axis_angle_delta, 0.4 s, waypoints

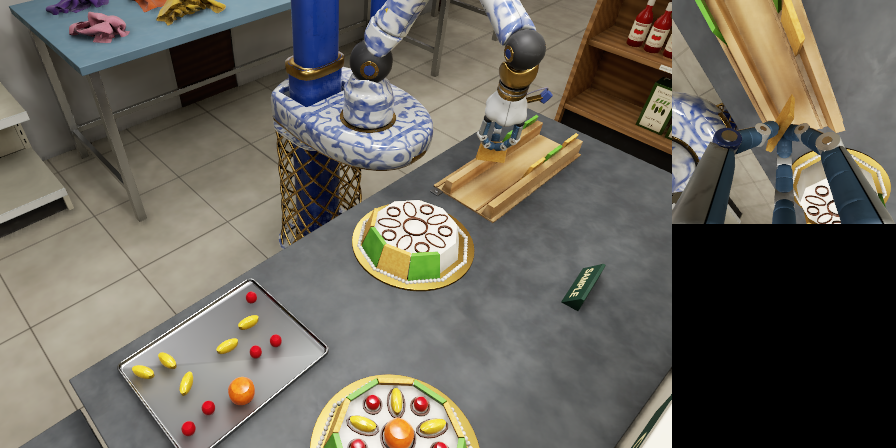R 456 9 996, -12 16 -98, 55 -81 -20, 5, tips 0 -15 146, 6 4 146, -7 5 145. Base. Camera 931 -932 1675, -53 49 -69, 68 74 1

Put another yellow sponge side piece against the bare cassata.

position: 2.5 -6.4 0.0; rotation: -0.06 -0.03 -1.00 34.3; gripper: 0.0; thumb: 0.0 0.5 -0.2; index: -0.5 -0.4 -0.4; middle: 0.5 -0.3 -0.3
base: 0.0 0.0 0.0
